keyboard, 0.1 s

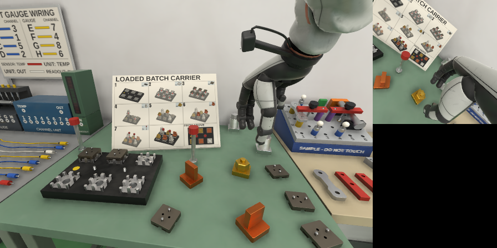R 171 193 410, -1 100 0, -7 0 100, 61, tips 21 25 177, 33 108 178, 9 108 178, -14 57 93, -30 55 84. Base. Camera 1180, 0 40 92, 100 1 0

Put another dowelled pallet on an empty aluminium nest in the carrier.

> d23 f12 w7 q1
